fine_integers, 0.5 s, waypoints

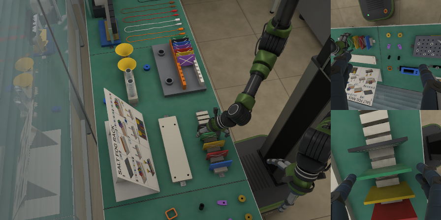R 390 -44 60, -2 -17 -98, -98 20 -2, 118, tips 0 -68 145, 12 67 147, -12 67 147. L 366 339 371, 11 -26 -96, 24 94 -23, 126, tips 0 75 145, 12 -74 147, -12 -74 147. Base. Camera 807 560 1299, -17 -54 -83, -95 30 0
38976,-4362,6022,19007,-23327,1864,11785,0,-6814,14511,1151,6690,14676,-1152,6673,14660,36618,33914,37147,3434,29613,-3793,12610,0,7518,14543,1151,-7407,14654,-1151,-7407,14654,0,0,0

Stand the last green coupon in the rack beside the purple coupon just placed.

39027,-4367,5895,19018,-23351,1866,10490,0,-5714,14511,1152,5290,14876,-1151,6873,14660,36682,33943,37123,3436,29614,-3800,12610,0,7519,14542,1151,-7410,14652,-1151,-7410,14652,4,9,-1
